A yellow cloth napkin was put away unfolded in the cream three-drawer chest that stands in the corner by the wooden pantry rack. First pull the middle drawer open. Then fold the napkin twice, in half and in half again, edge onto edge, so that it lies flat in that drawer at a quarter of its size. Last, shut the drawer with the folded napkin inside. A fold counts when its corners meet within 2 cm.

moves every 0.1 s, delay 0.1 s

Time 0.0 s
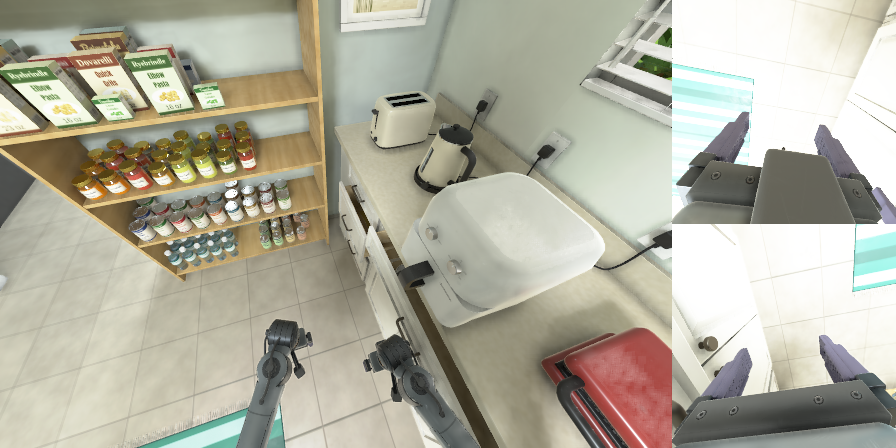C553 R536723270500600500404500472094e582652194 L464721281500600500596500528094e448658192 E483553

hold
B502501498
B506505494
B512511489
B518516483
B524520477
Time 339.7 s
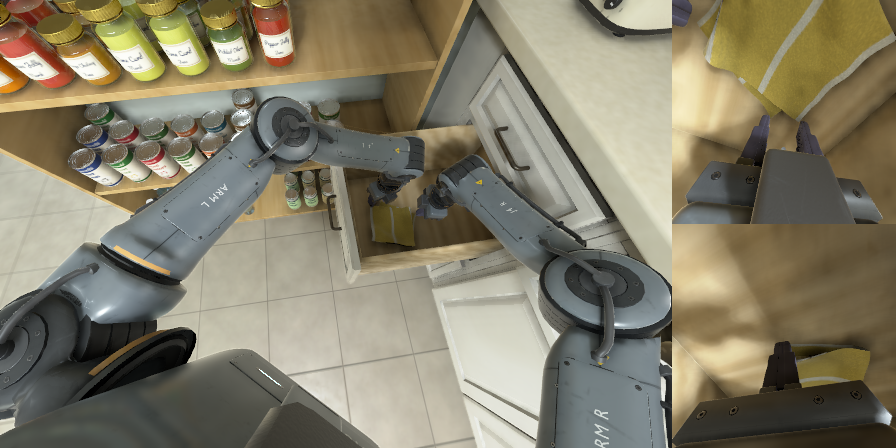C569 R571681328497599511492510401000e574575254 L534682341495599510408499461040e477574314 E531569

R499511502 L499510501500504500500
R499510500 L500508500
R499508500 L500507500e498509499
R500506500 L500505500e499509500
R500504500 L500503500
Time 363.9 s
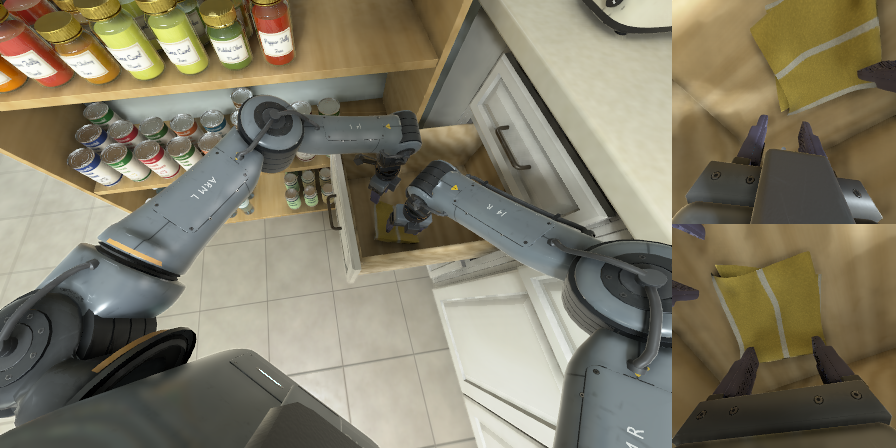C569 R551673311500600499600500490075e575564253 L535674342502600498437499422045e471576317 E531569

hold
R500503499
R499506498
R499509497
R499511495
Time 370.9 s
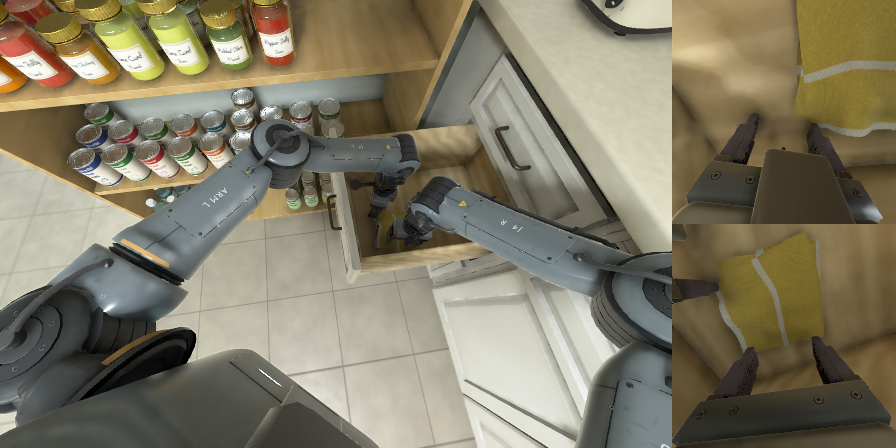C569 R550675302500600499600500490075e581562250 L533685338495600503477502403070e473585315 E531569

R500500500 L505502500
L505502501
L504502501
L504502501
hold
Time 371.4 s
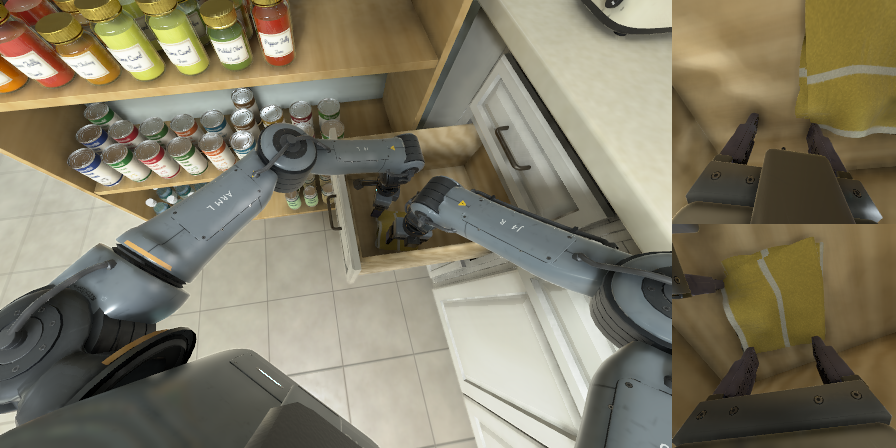C569 R550675302500600499600500490075e581562250 L535685338495600503476502403070e477585312 E531569

L502502500
hold
hold
hold
R502499500 L500501500
R504499501 L500499500
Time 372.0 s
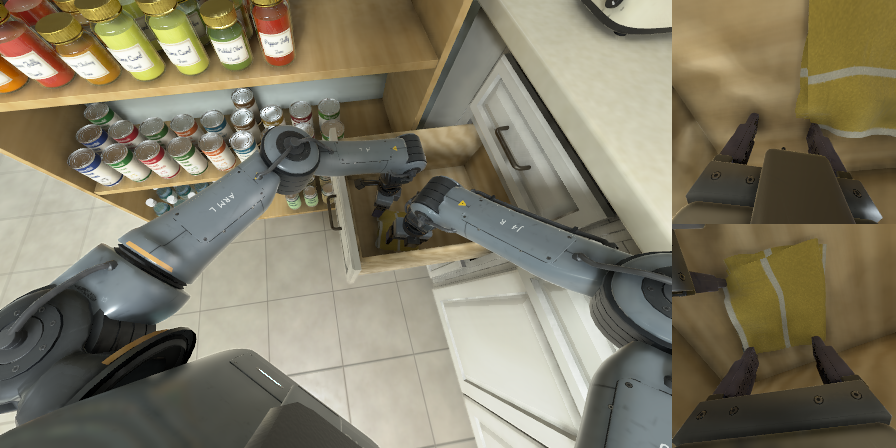C569 R550675302500600499600500490075e581562250 L536685338495600503476502403070e477585312 E531569

R507498502 L500496500
R510497504 L499492500501501500460
R513497505500502500500 L498491500500505500500
R516498505500503500500 L499491499499509500500
R518499505500503500500 L500492497499513501500e500489501
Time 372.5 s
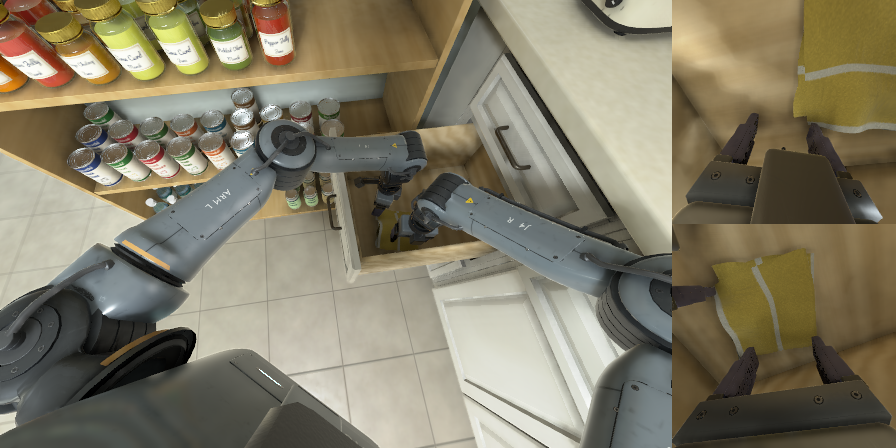C569 R555674304500600499599500489075e582562249 L535682338495600504471502404070e475583314 E531569

R519499506500504500500 L500492496499516501500
R520499506500505500500 L500493496499517501500
R519499505500505500500 L499493497499517501500
R517499505500504500500e505505497 L500494496499517501500
R515500504500504500500e507510496 L500495495500517501500
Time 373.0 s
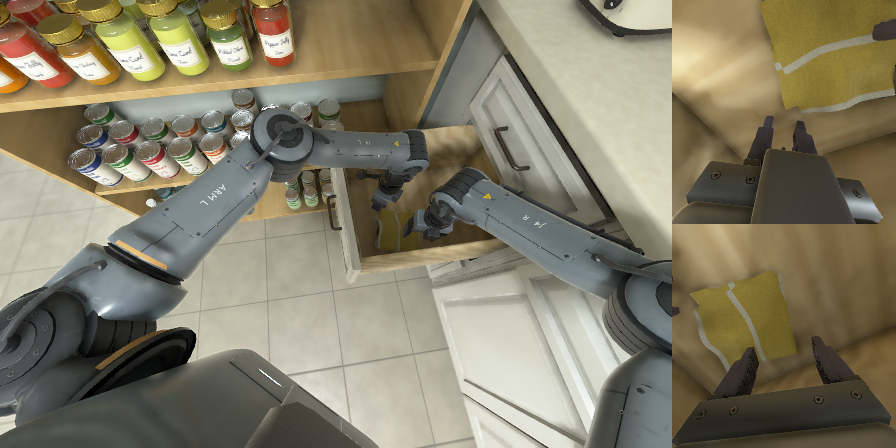C569 R566673307500600499598500481075e585563247 L535678336495600503443500417030e475578315 E531569

R511500502500504500500 L502496495500517501500
R508500501500503500500 L503498496500517501500
R506500502500502500500 L504499495500517500500
R506500502500502500500 L504499495501517500500
R506500501500503500500 L503498496501517501500
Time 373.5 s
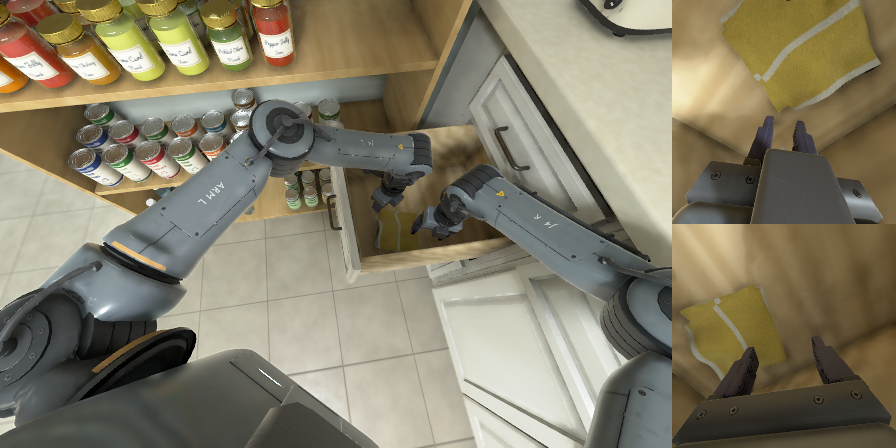C569 R572673308499600499597500474075e586566246 L537676333495600506418499443030e476575315 E531569

R506500500500503500500 L504499495500517501500
R506500501500502500500 L504499495500516500500
R505500502500502500500 L503499496500515500500
R503500501 L501499498500511500500
R502500501 L501499498500507500500
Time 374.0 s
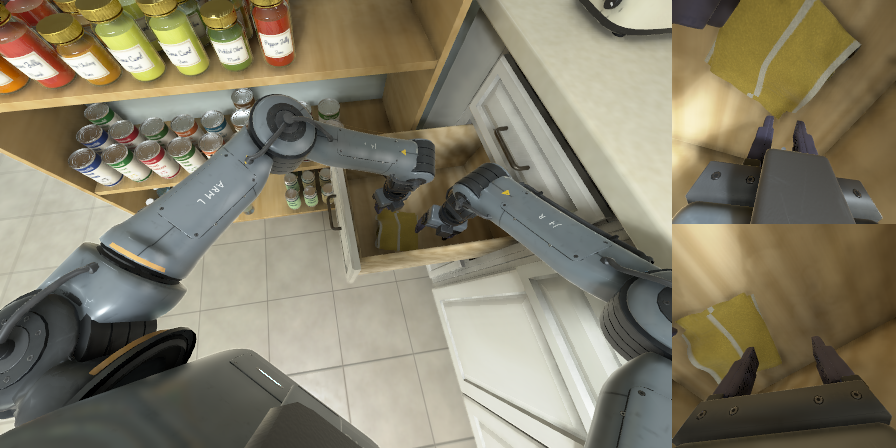C569 R574673309499600499595500470075e587566246 L538676331496600508405499467030e476573314 E531569

L501500499
hold
hold
hold
L499505503501492500505
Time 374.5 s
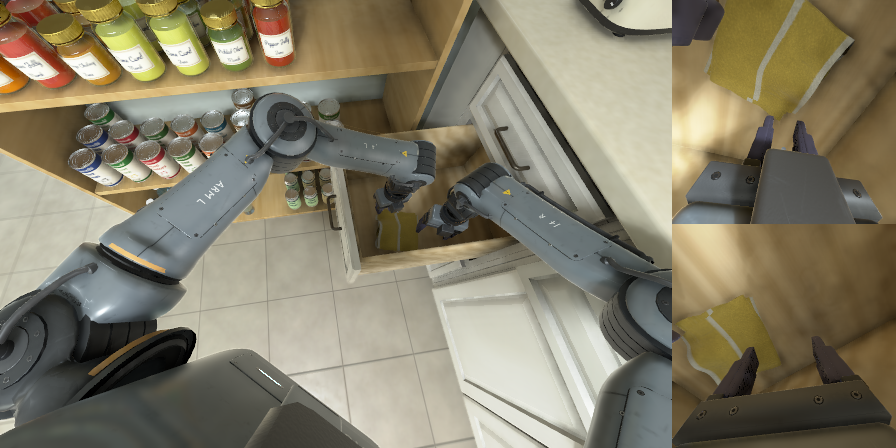C569 R575673309499600499596500470075e587566246 L539676331496600508405499470030e477573314 E531569

L498510505502486501500
L498512503501490501500
L500512500
R500500500500501500500 L500512499e503505497
L500511499e503503497
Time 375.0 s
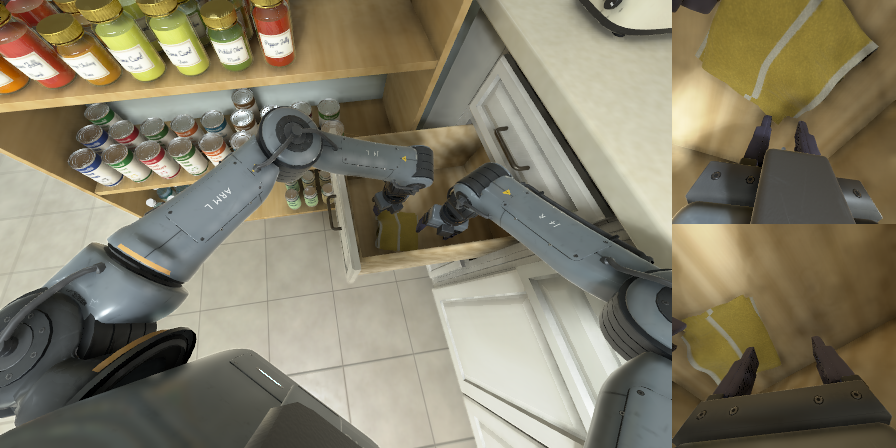C569 R575673309499600499595500470075e587566246 L538682332494599509409498459035e479577312 E531569

L500509499
L500508500
L500507500
L500505500
L500505500
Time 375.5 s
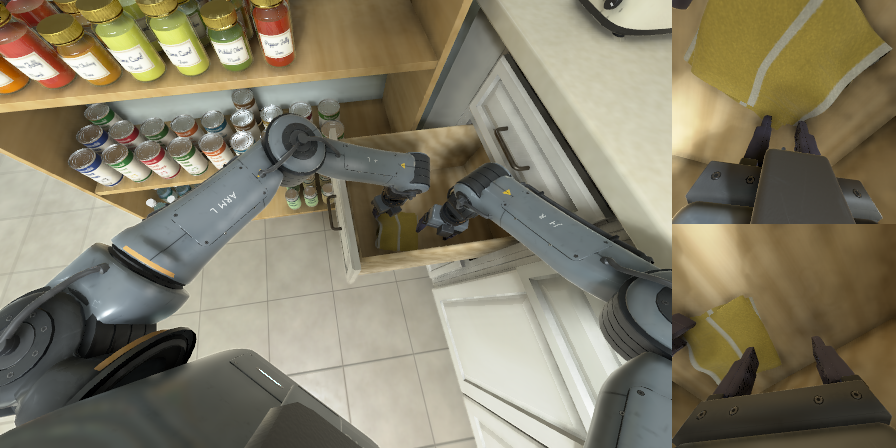C569 R575673309499600499595500470075e587566246 L538685332495599509409499459035e480579312 E531569

L499505499500500500496
L499505499
hold
hold
L498505498500500501496
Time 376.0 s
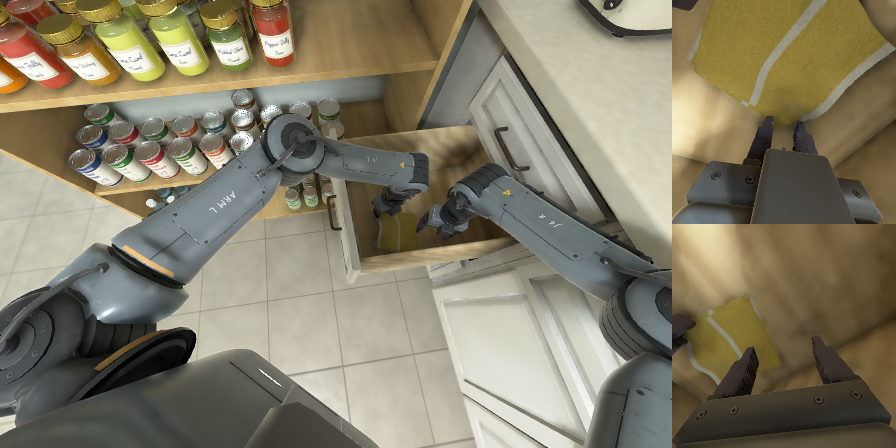C569 R575673309499600499595500470075e587566246 L539685332496600509409500459031e479579312 E531569

L498505499500502501500
L499505500500505501496
L500505501500507501500
L499505501500508501496
L500505501501509501500
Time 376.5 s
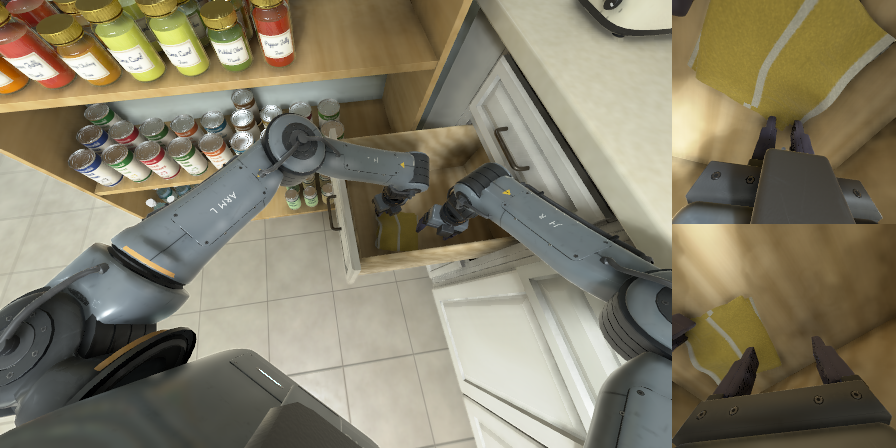C569 R575673309499600499595500470075e587566246 L539685333497600509405500467020e480579312 E531569

L500505501501510501497
L500505501500511501500
L500505501500511501500
L499505501500507501500
hold
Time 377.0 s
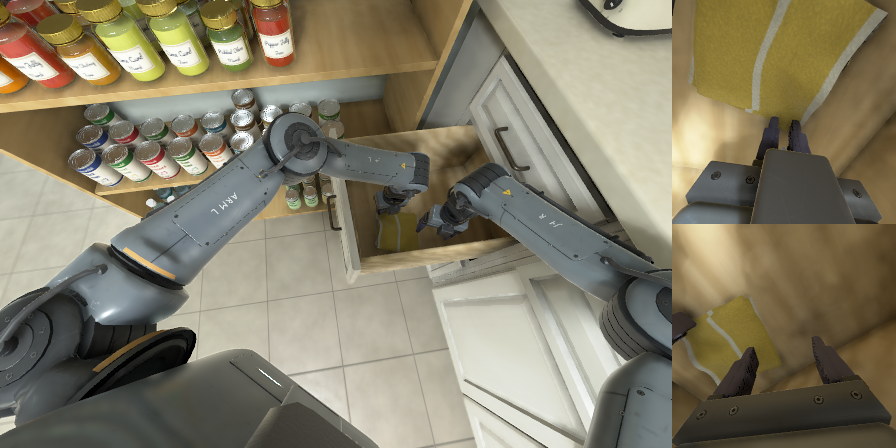C569 R575673309499600499595500470075e587566246 L540685334498600509401499485017e480578311 E531569

hold
L498503500501500500503
L498500500
L498496500
L499492501500500501540
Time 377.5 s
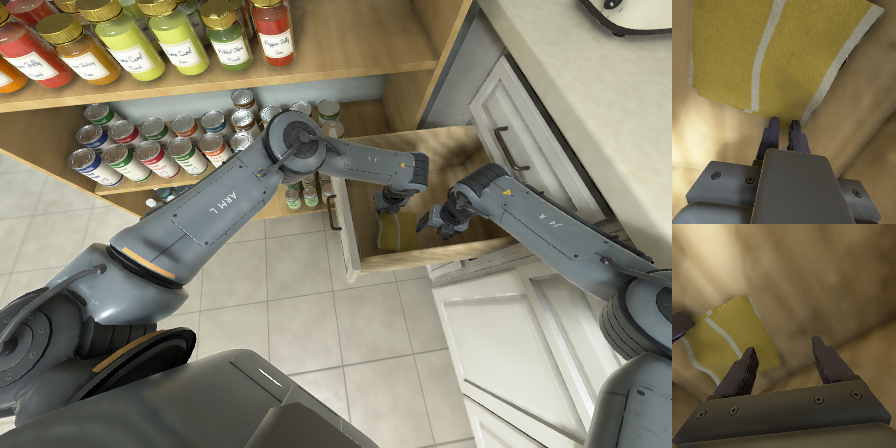C569 R575673309499600499595500470075e587566246 L540684334498599510401499485020e480577312 E531569

L499489501500497500540
L499488501500493500540
L497490501499489500533
L497491500499485500500
L497491500499483500500
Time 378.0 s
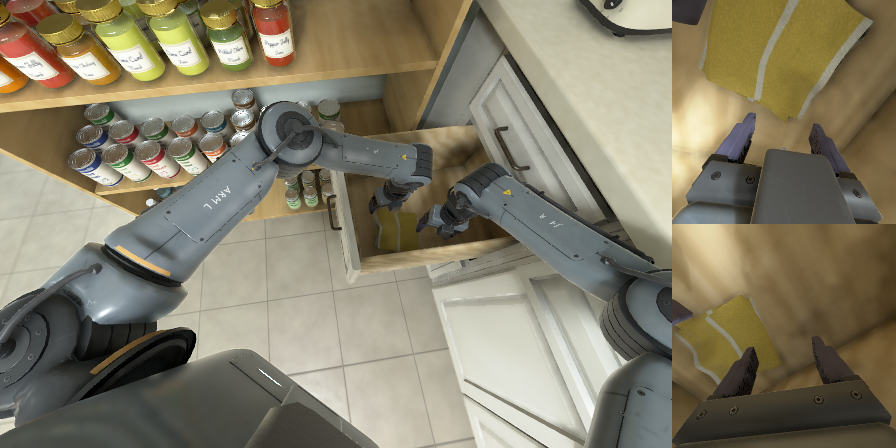C569 R575673309499600499595500470075e587566246 L539679334496600509405499469082e478575313 E531569

L497492500499483499500
L497492500499483499500
L497493499499483500500
L498495499499482500500
L499497498498482499500
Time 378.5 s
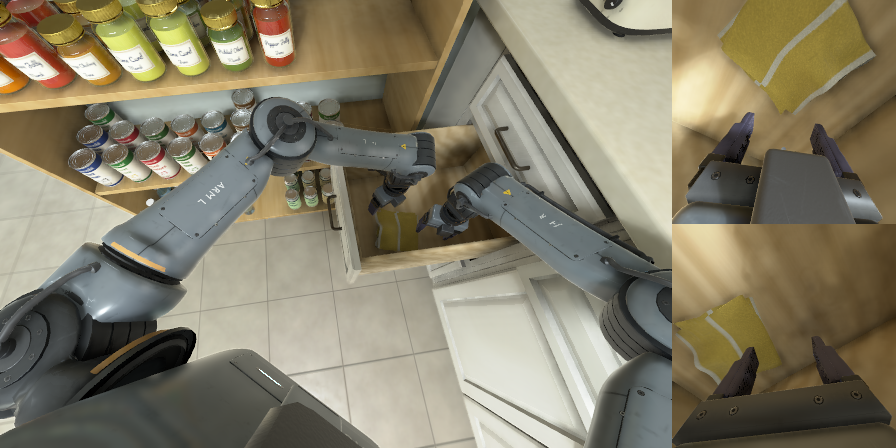C569 R575673309499600499595500470075e587566246 L537675334495600505421499439082e476575314 E531569

L499499498498483499500
L499500498499483499500
L499500498499483499500
L500501497499483499500e498500501
L500501498499483500500
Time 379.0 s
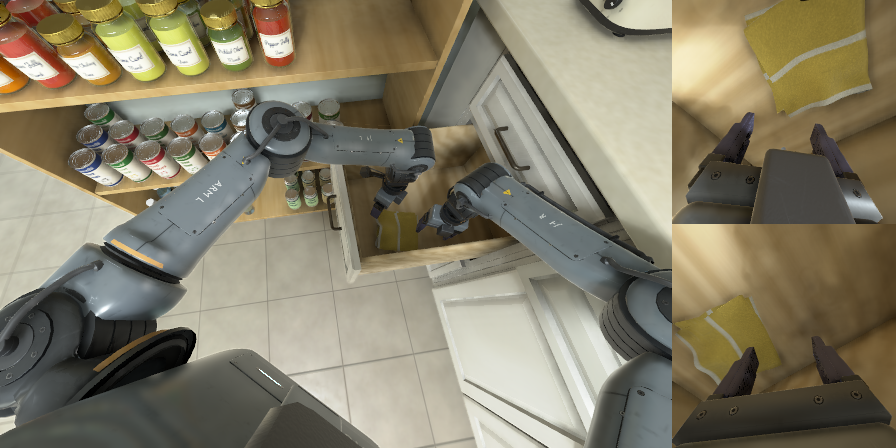C569 R575673309499600499595500470075e587566246 L537674333496600501445499416082e474576315 E531569

L500500498499483499500
L500501497499483499500e498500502
L499501498499483499500
L500500498499483499500
L500500497499483499500
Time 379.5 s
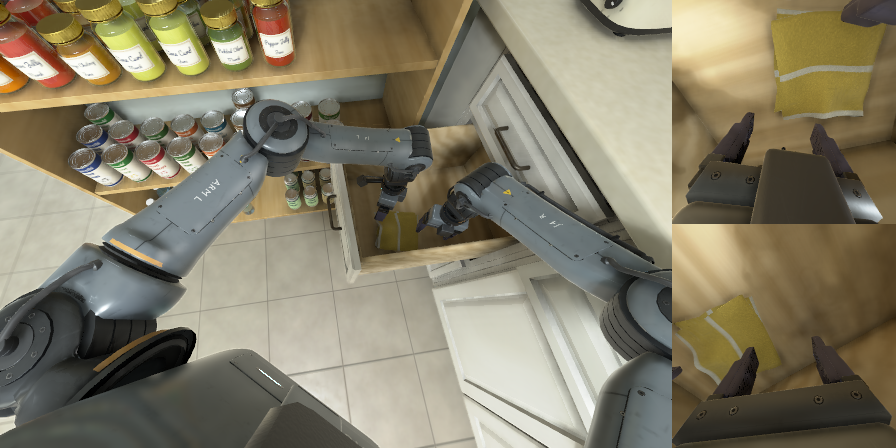C569 R575673309499600499595500470075e587566246 L537674331497600498476497403082e473577316 E531569

L500500497499483499500
L500501498498483499500
L500501498499484499500e497498502
L500500498499485500500
L500500499499489500500e500498501
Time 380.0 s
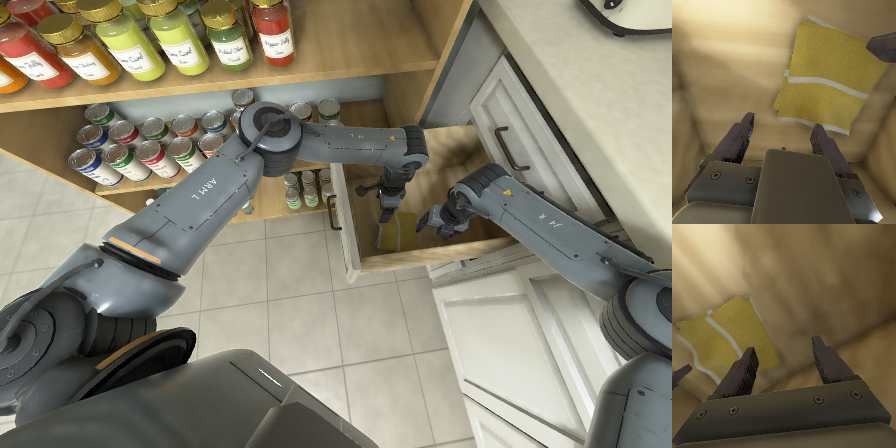C569 R575674309499600499595500470075e587566246 L537675330500600495510495401082e471578317 E531569

L500501499499493500500
hold
L500499500500499499500
hold
hold
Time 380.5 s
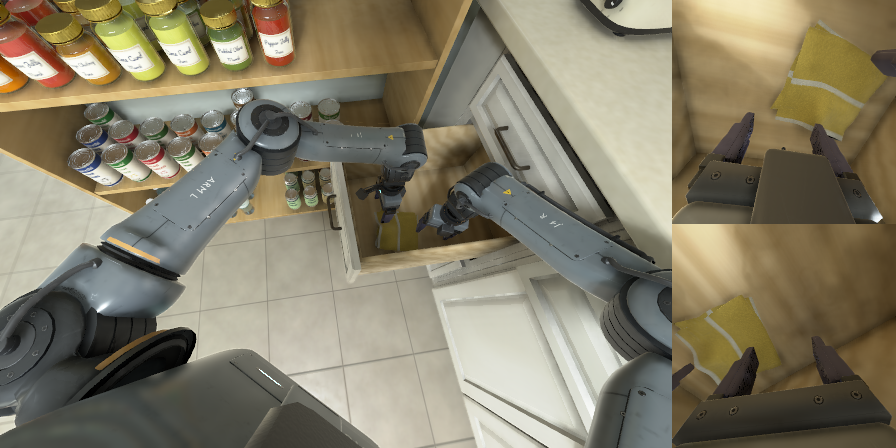C569 R575673309499600499595500470075e587566246 L537674330501600495514495401082e470578318 E531569

L501506500501503501500
L503511499502506501500
L503512498501505500500
L501511499
L499510501
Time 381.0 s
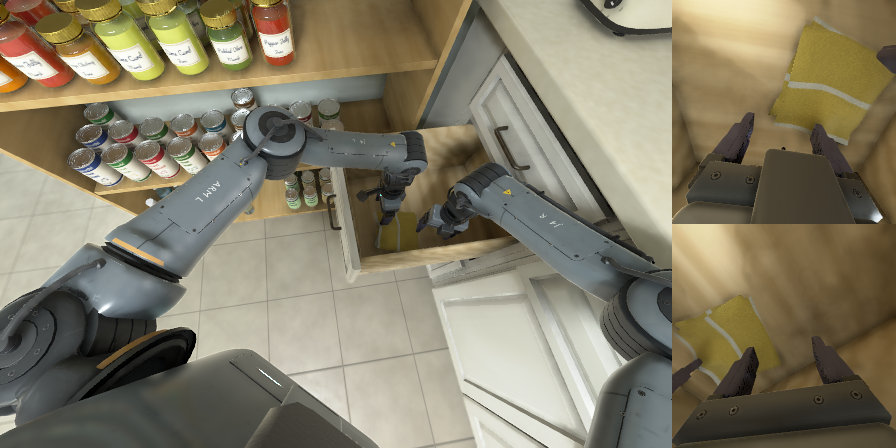C569 R575673309499600499595500470075e587566246 L538680329500600496508496400082e472581316 E531569

L500509501
L500508500
L500507500
L500506500
L501506500
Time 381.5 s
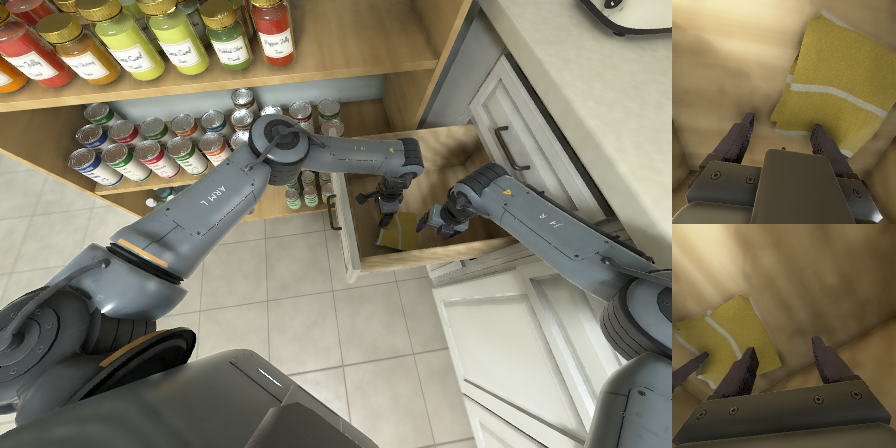C569 R575673309499600499595500470075e587566246 L538684330500600496508496400082e473583315 E531569

L501505500
L500504500500500500492
L499503500
L500503500500500500486
L500502499
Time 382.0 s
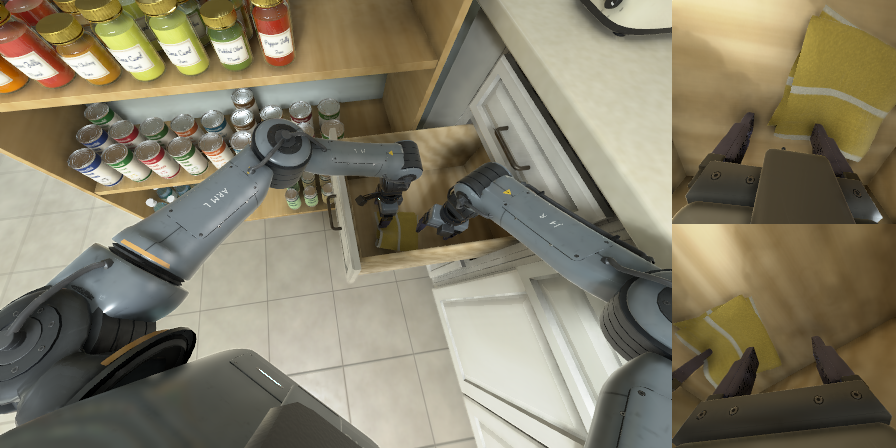C569 R575673309499600499595500470075e587566246 L538686330500600496508496400081e474584315 E531569

L500502497500500500480
L499502497500499500500
L499502497500499500493
L499502496
L499502496500499500494
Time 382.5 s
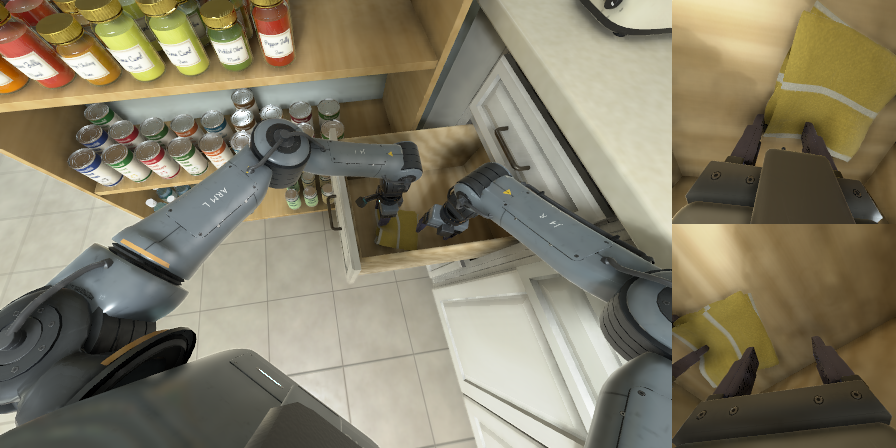C569 R575673309499600499595500470075e587566246 L538685328501600496509496400054e473585315 E531569

L500502495
L500502496
L500502495
L499502495499499501500
hold
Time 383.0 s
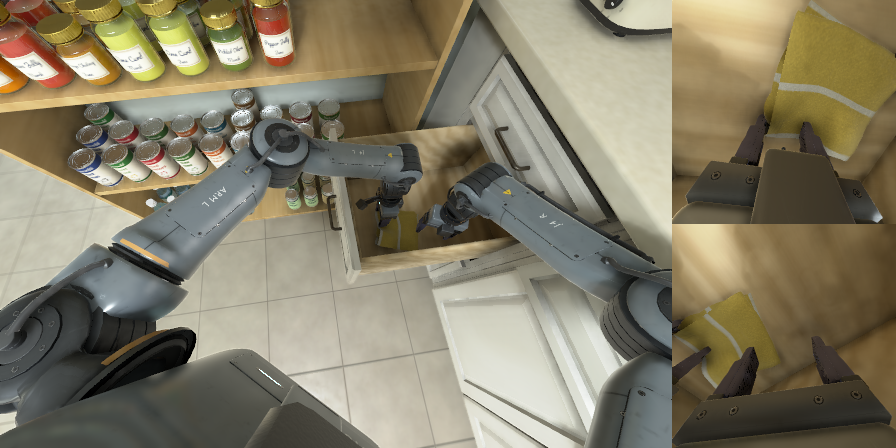C569 R575673309499600499595500470075e587566246 L538685326501600495510495401049e473585315 E531569

L500502498500500500500
hold
hold
hold
L499502501500501500523
L499501504501501501529
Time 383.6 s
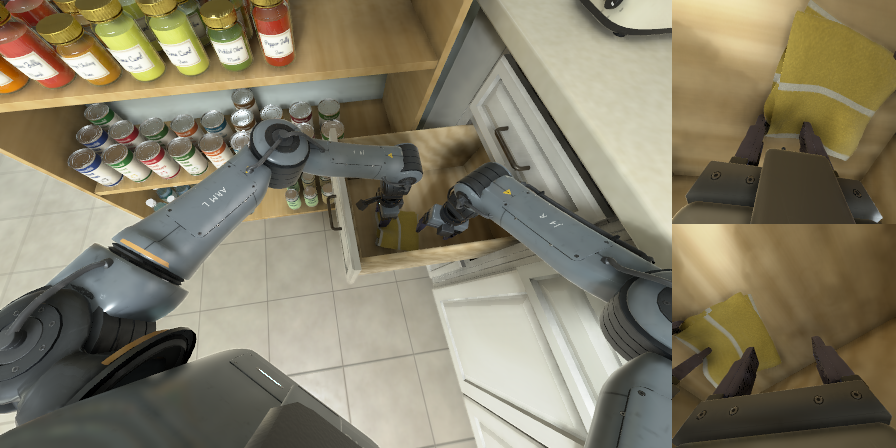C569 R575673309499600499595500470075e587566246 L538686326501600495510495401048e473585315 E531569

L499501506501501501500
L499500507501501500500
L499498506501501500500
L499495504
L500491502500500500496
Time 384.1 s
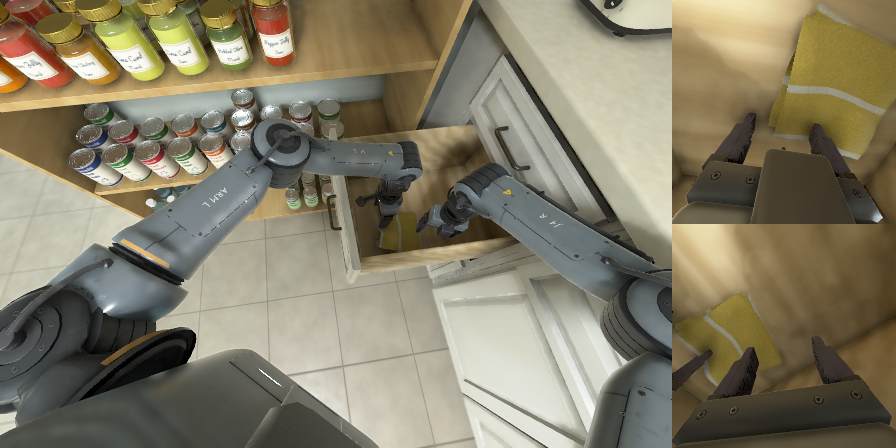C569 R575673309499600499595500470075e587566246 L538685329500600496508496400077e473584315 E531569

L500488501
L500485501e497487503
L500484499
L501487497501500501460
L502491494501499501460
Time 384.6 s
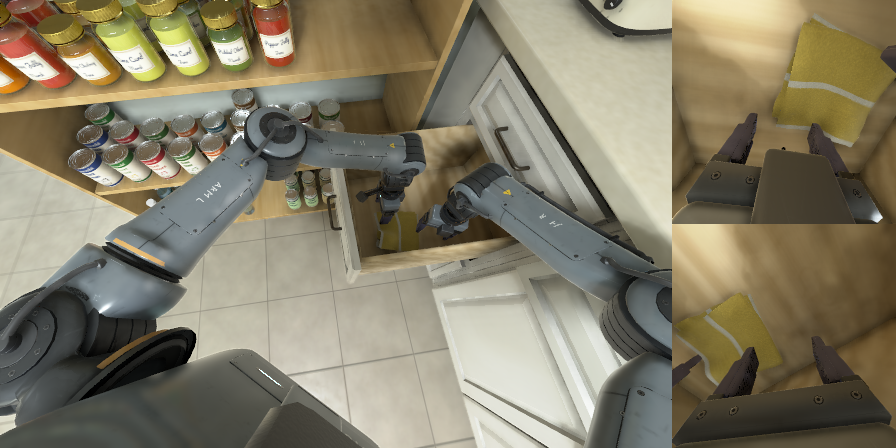C569 R575673309499600499595500470075e587566246 L538678329500600496509496400067e472579316 E531569

L505493487501500501460
L507493481502501501467
L508495476502503501500
L508499473500505501500e510496495
L507504477500506500500e511493495
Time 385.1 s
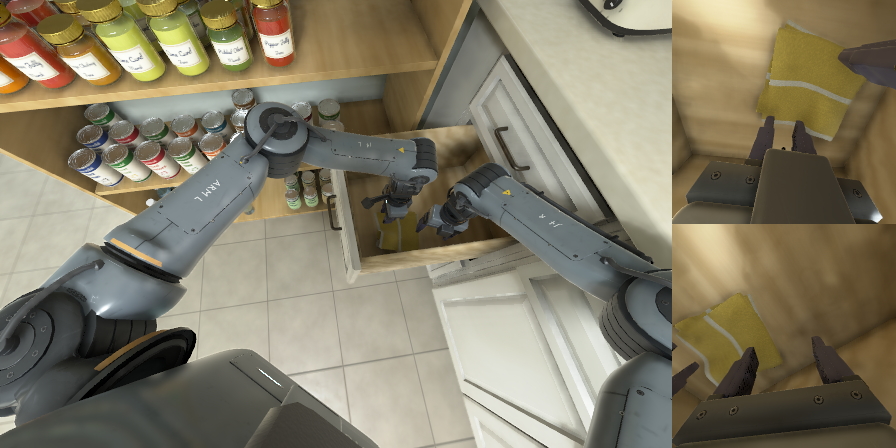C569 R575673309499600499595500470075e587566246 L541674318498600499505499400012e475577315 E531569

L505507482500505500500
L503509488500504500500
L501511492500503500500
L501510494
L501508494500501500500
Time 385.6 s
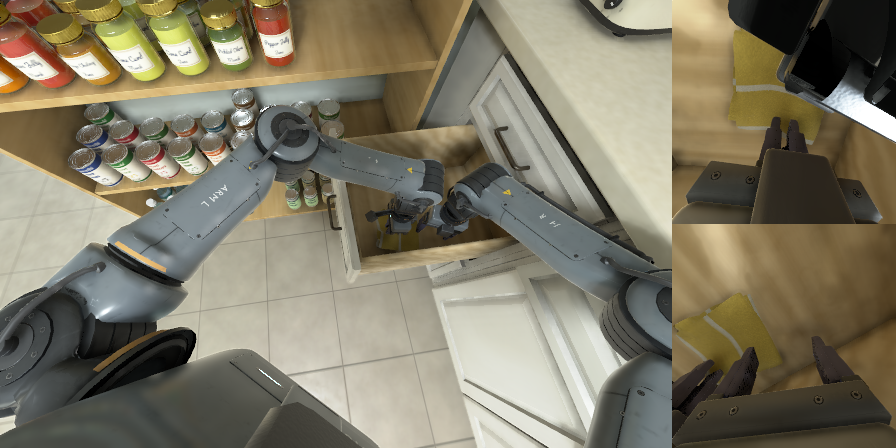C569 R575673309499600499595500470075e587566246 L543679312498600499498499400012e478578313 E531569

L501504495
L501503495
L501502495
L501502494
L501502494
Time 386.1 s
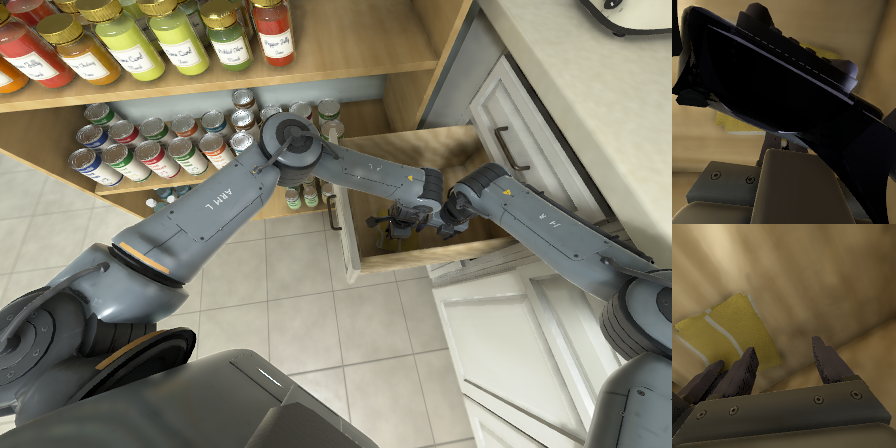C569 R575673309499600499595500470075e587566246 L543681309498600500497500400012e479579312 E531569

L501502494
L501501494
L501501495
L500501496
L500501498
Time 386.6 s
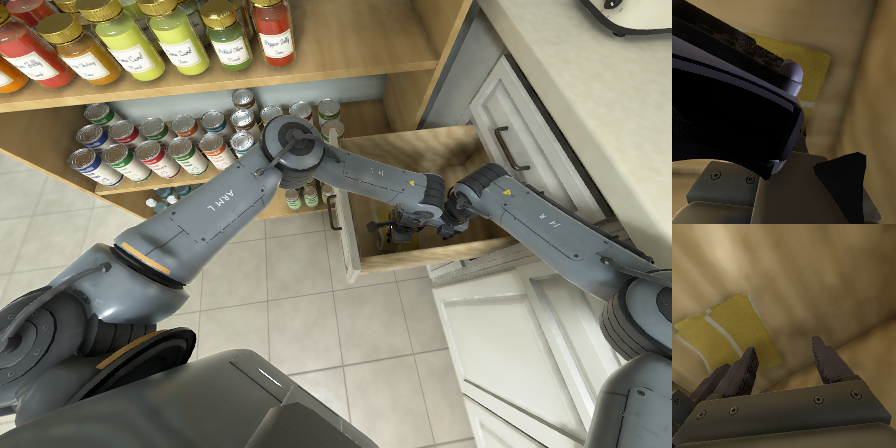C569 R575673309499600499595500470075e587566246 L544682306498600500497500400012e480580311 E531569

hold
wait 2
L500500499
L500498499
L500496500
L499493502500498500500
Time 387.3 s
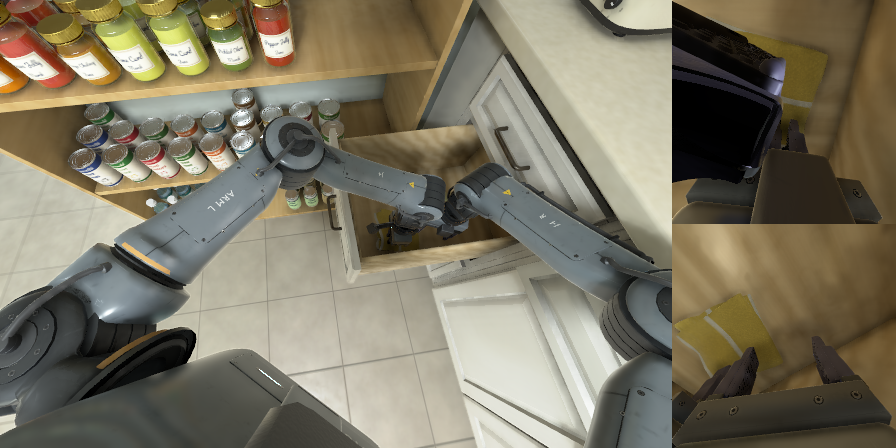C569 R575673309499600499595500470075e587566246 L544681305498600500497500400012e480580312 E531569

L498489502499497500500
L496488506499496500540
L494490513499493500540
L492494519499490500540
L489498525498488501538
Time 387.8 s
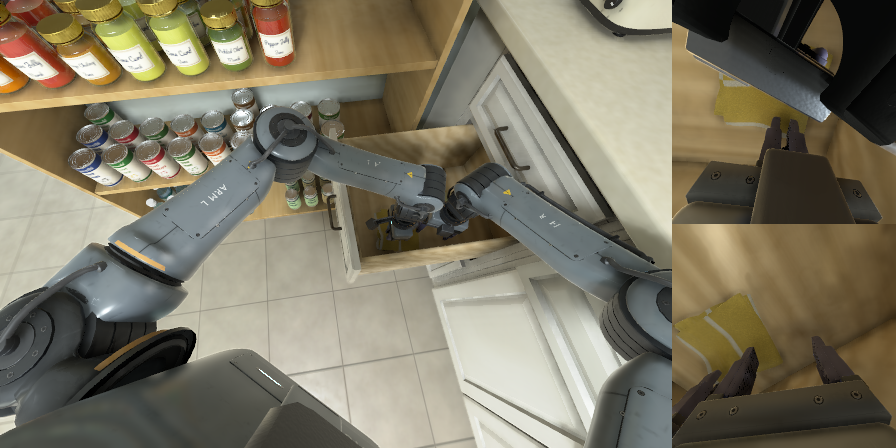C569 R575673309499600499595500470075e587566246 L542676310498600498507498400023e475577315 E531569

L487501527498487501500e489498506
L488502527498487500500e490500507
L490505522498490500500
L493509514499493500500
L497511507500496500500
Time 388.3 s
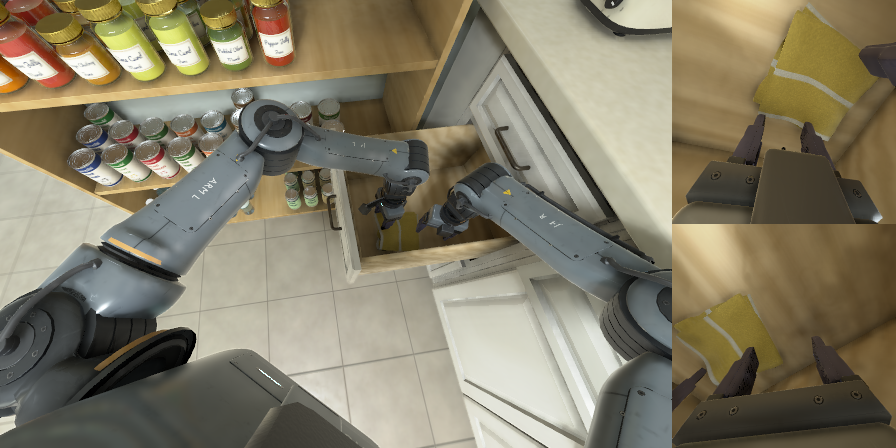C569 R575673309499600499595500470075e587566246 L536678323498600494529495405054e470579317 E531569

L499513503
L500513500
L500510500
L500508500
L500507500
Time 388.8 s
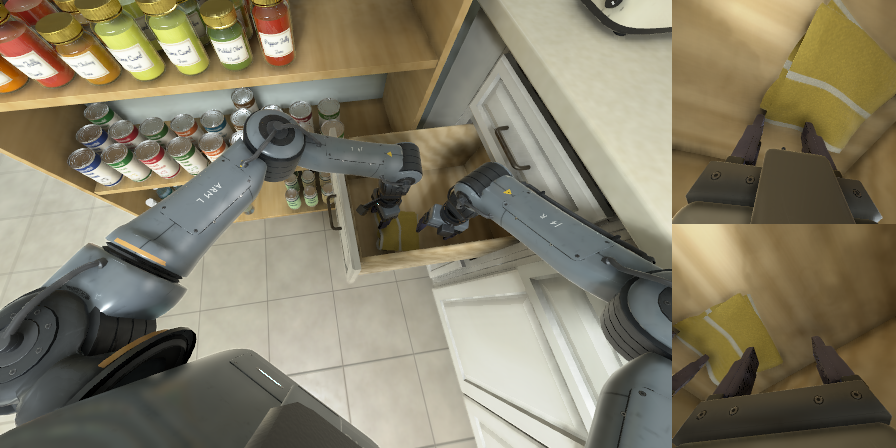C569 R575673309499600499595500470075e587566246 L535684324498600494531495405054e471582316 E531569

L500506500
L500504500
hold
L500503499499500500496
hold
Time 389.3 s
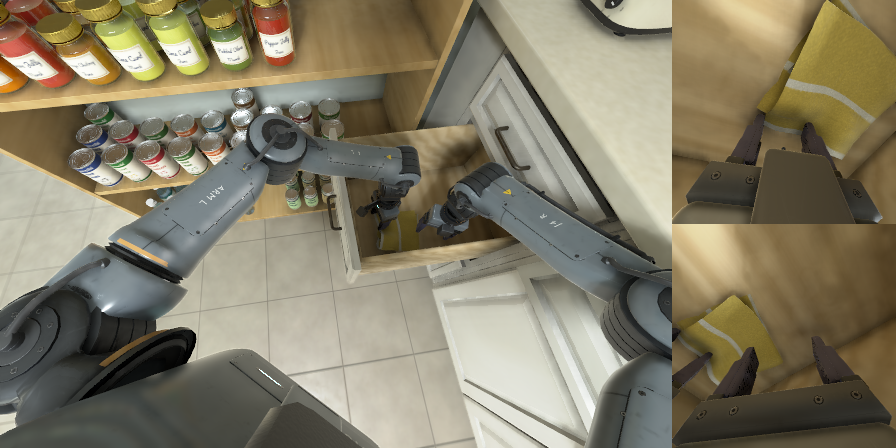C569 R575673309499600499595500470075e587566246 L535685324498600494531495405054e472583316 E531569

L500503499500500500496
L499503499500500500497
hold
hold
L499503499499500500496
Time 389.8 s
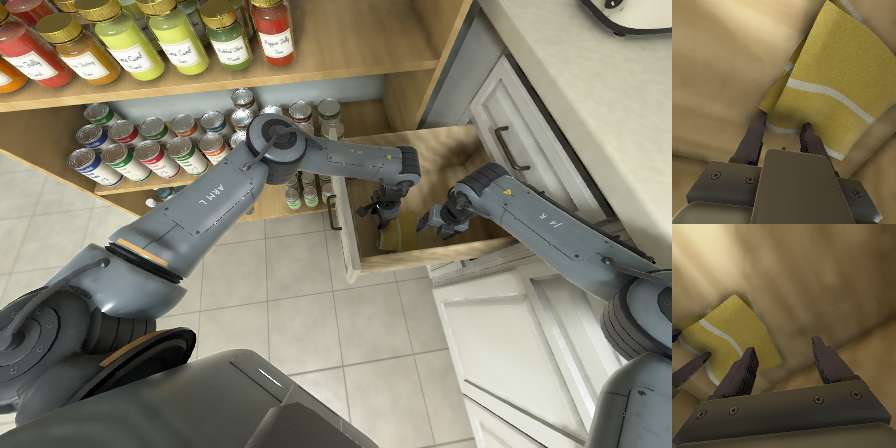C569 R575673309499600499595500470075e587566246 L535685324499600494531495405047e472583316 E531569

hold
L499503498499500501497
L499503497499499501500
L499503496499497500497
L499503495499496500500
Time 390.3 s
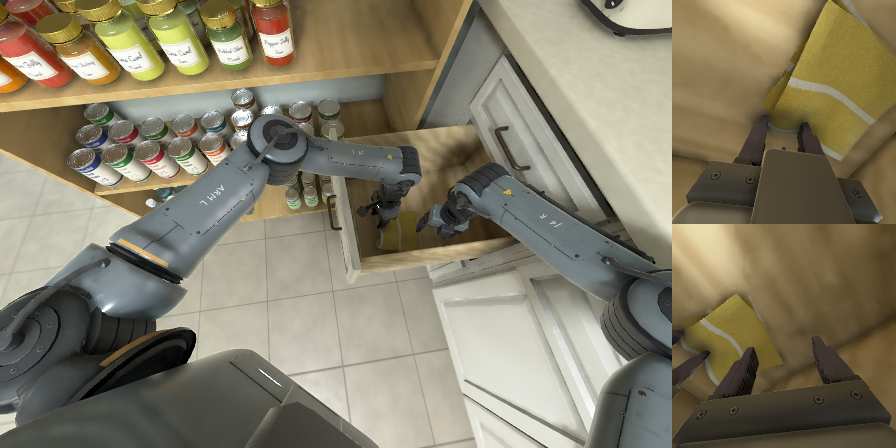C569 R575673309499600499595500470075e587566246 L536685324498600494532495405041e471583316 E531569

L499503495499495500496
L499503495499495500500
L499503495499495500496
L499503495499494500500
L498503495498494500496
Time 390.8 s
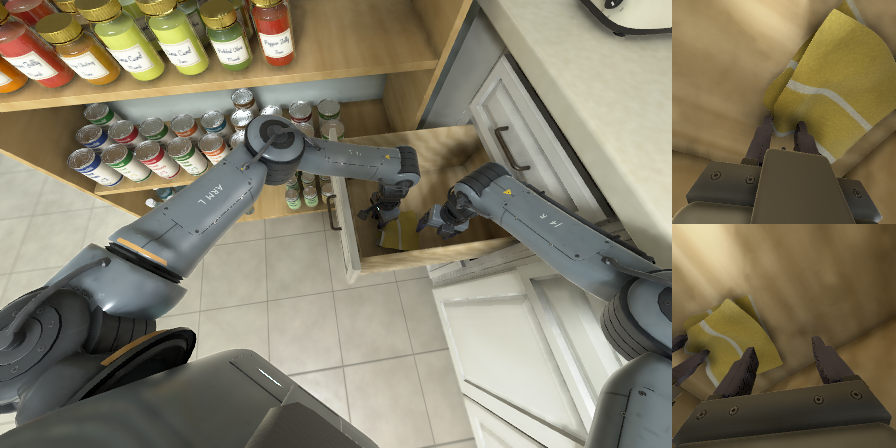C569 R575673309499600499595500470075e587566246 L536685323500600493542494410033e470584316 E531569

L498503495498493500500
L499503495499492500500
L498503495499492500500
L498503495499493500500
L498503496499496500500
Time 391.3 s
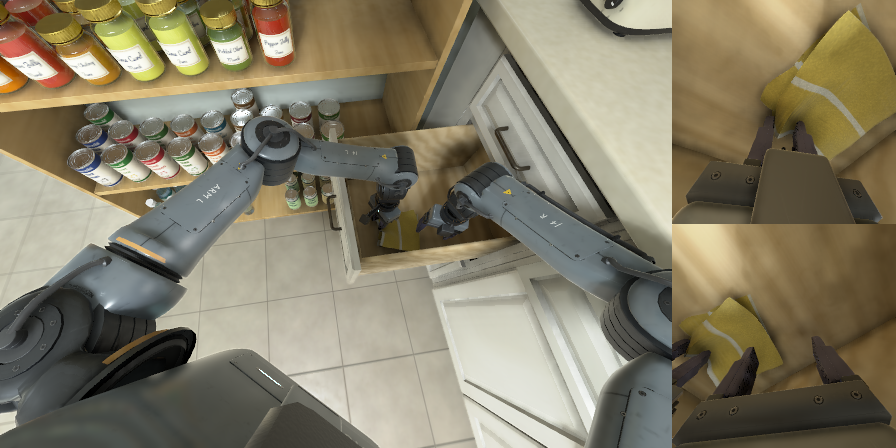C569 R575673309499600499595500470075e587566246 L535685321502600492553492416029e468586317 E531569

hold
hold
L499502498499501501495
L498500499499503501490
L498500500499502500490
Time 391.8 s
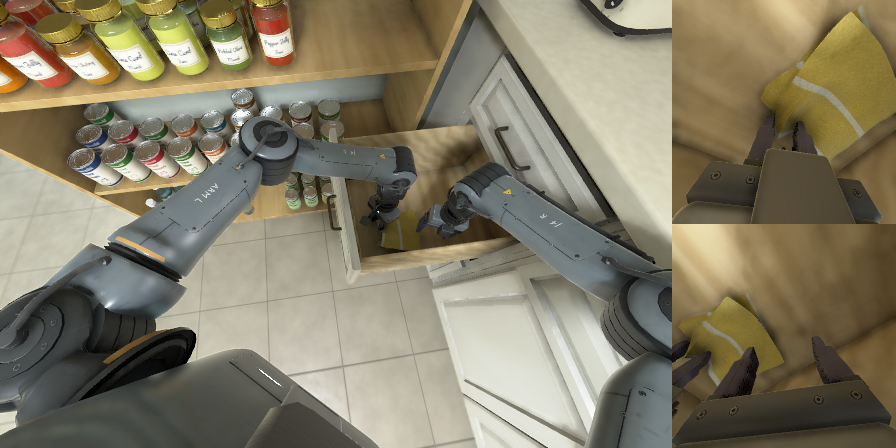C569 R575673309499600499595500470075e587566246 L535685321501600492554492416029e468586317 E531569

L498500501500501500490
L498499502500500500490
L498500503500500500490
L497500504500500500493
L497500504
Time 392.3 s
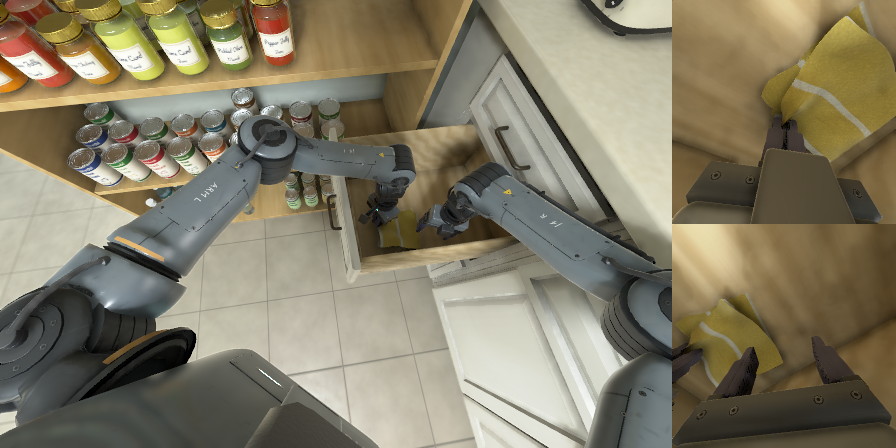C569 R575673309499600499595500470075e587566246 L534685322502600491553492415004e467586318 E531569

L498500503500500500495
L498500503
hold
L499500501
hold
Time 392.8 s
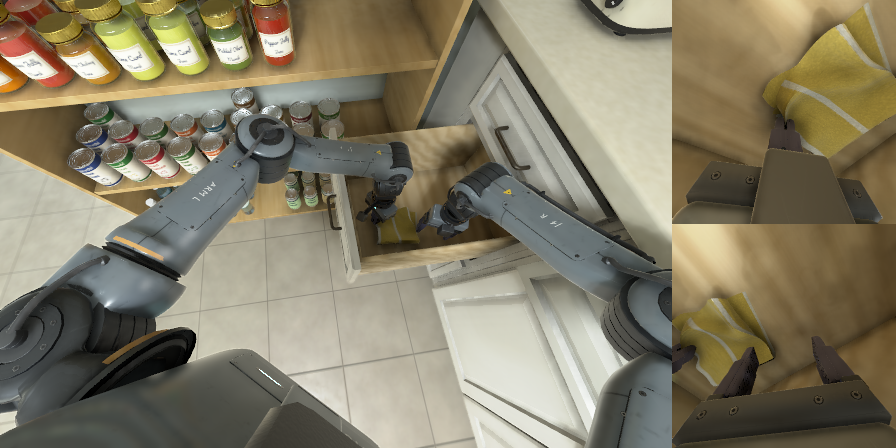C569 R575673309499600499595500470075e587566246 L533685324502600491553492415002e466586318 E531569

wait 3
L500497500
L501494499e502493501
L502491498
L503489497
L504488496
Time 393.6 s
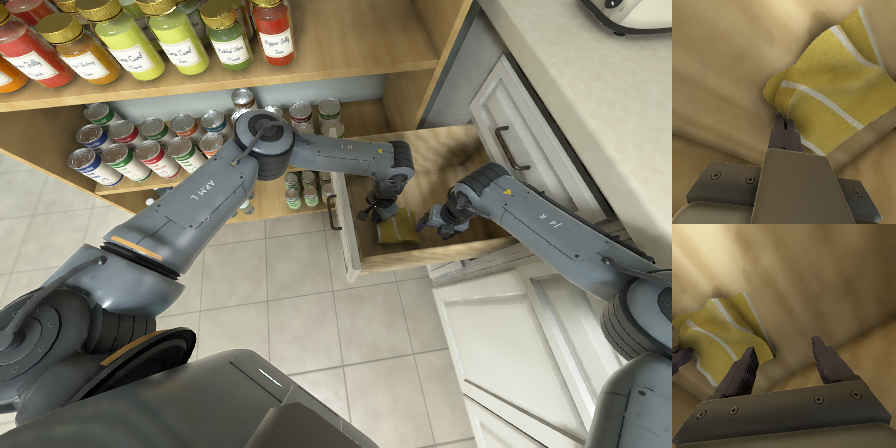C569 R575673309499600499595500470075e587566246 L534682323502600491553492415002e466583319 E531569

L506487496
L508487495
L508487494
L509488495e508489497
L510489495e509485496
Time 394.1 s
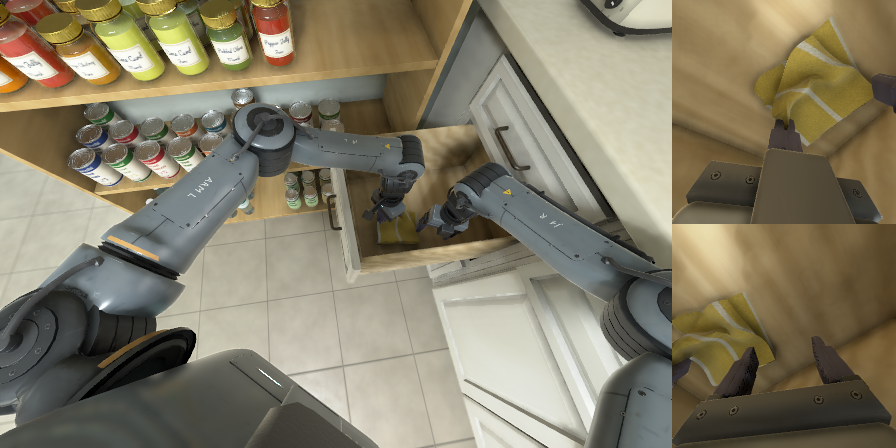C569 R575673309499600499595500470075e587566246 L537675320502600491553492415002e469579318 E531569

L510491495e510489496
L508493496
L504496497
hold
hold
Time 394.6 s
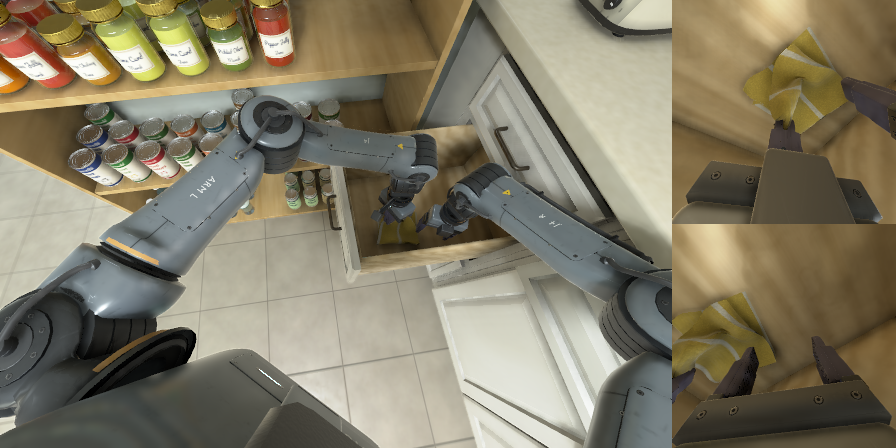C569 R575673309499600499595500470075e587566246 L541671318502600491553492415002e472576317 E531569

L500500501
hold
L501501503
L501502506
L500504509
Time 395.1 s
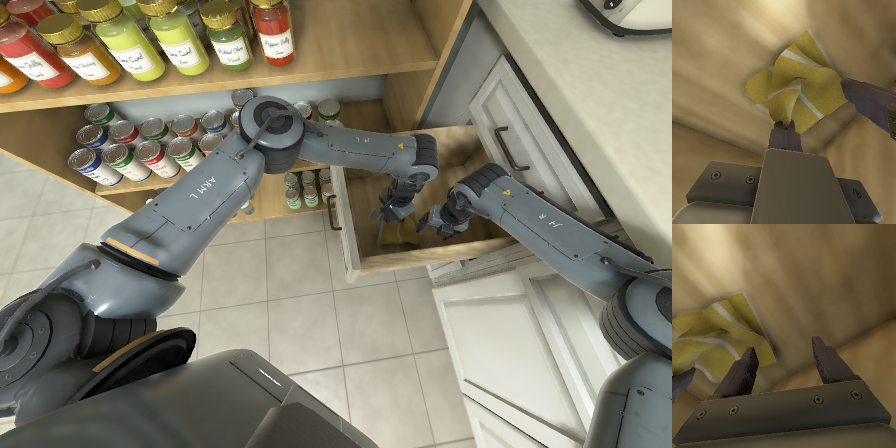C569 R575673309499600499595500470075e587566246 L542671319501600491553492415002e473576316 E531569

L499507511
L498509511
L497510510
L495510509
L494510508
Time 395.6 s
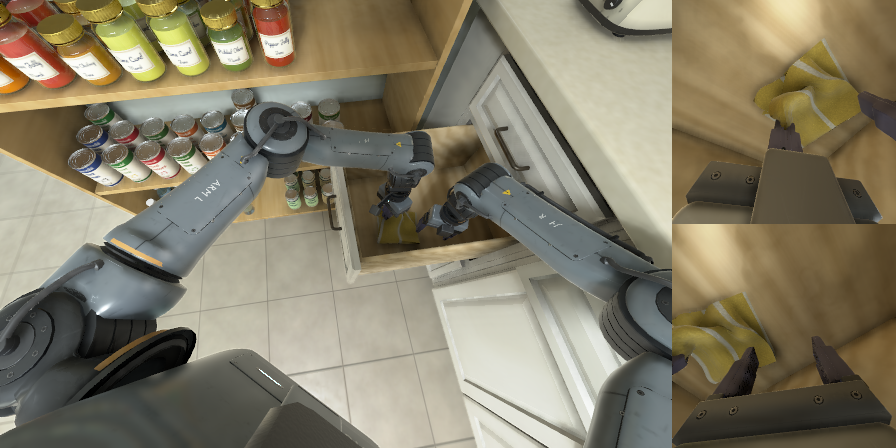C569 R575673309499600499595500470075e587566246 L541676325502600491553492415002e473579316 E531569

L493511507
L494510505
L495508502
L496507501
L497504500
